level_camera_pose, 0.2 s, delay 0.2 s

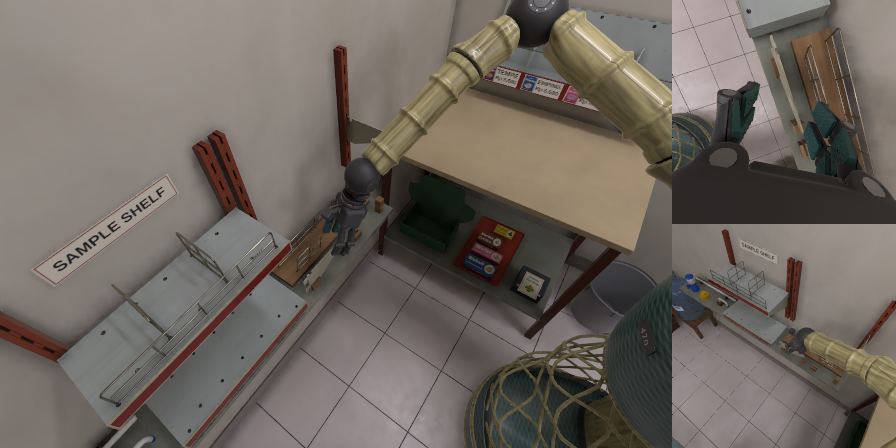R -50 800 574, -33 94 -11, -32 1 95, 70. Base. Camera 951, -5 79 62, 100 6 0
R488700394467594489468501595070 B500500500

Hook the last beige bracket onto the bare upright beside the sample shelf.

R485705394470594483449500586052
